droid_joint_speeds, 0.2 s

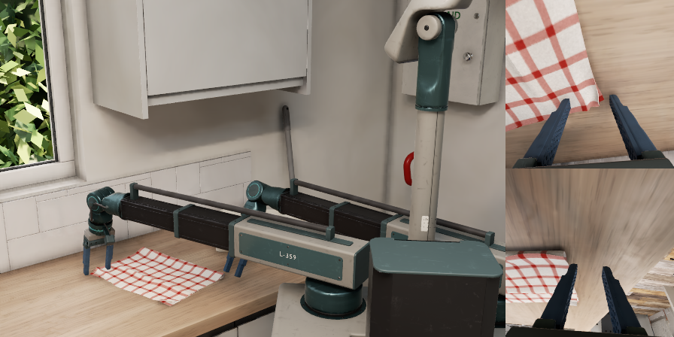R joints -52 141 162 29 -90 -89, 397 453 950, -38 30 -87, -63 -78 1, 37. L joints 63 158 178 3 -76 -19, 421 871 926, 15 19 -97, -70 72 3, 58. Torso joints 669. Camera -1239 206 1742, 95 11 -28, 11 -99 0

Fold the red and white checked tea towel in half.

[0.00, -0.002, -0.002, 0.00, 0.00, 0.00, 0.54, 0.02, -0.056, -0.057, 0.08, 0.46, -0.04, 0.27, 0.000]
